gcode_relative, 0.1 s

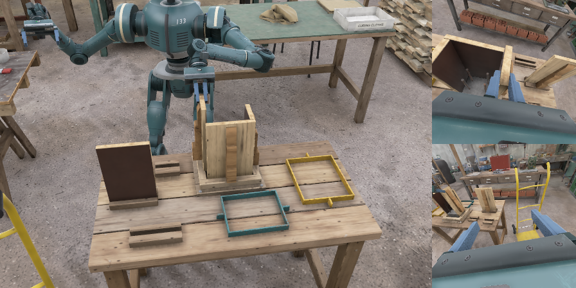R 372 -470 429, 84 45 -28, 50 -86 10, 110. L 579 224 333, 80 20 -57, 25 -97 1, 18. Base. Camera 1740 432 1063, -78 -11 -62, -13 99 -1

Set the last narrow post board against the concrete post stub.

T2 G91 G1 X1.3 Y3.0 Z-0.6 A0.0 B0.0 C0.0 S0.2
